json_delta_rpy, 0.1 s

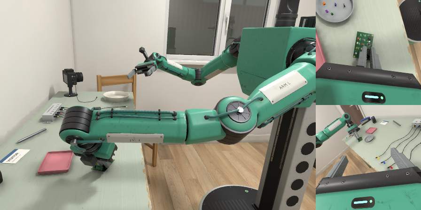R 615 -267 200, 48 83 -27, 79 -54 -27, 110. L 751 248 21, -23 -51 -83, -92 40 0, 9. Camera 695 848 408, -16 -94 -31, -99 15 5

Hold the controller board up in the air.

{"right": {"position": {"x": 2.9, "y": 9.3, "z": 0.5}, "rotation": {"roll": -0.5, "pitch": 0.0, "yaw": 0.5}, "grip": 0.64}, "left": {"position": {"x": 0.1, "y": -0.5, "z": 8.0}, "grip": 0.00}}
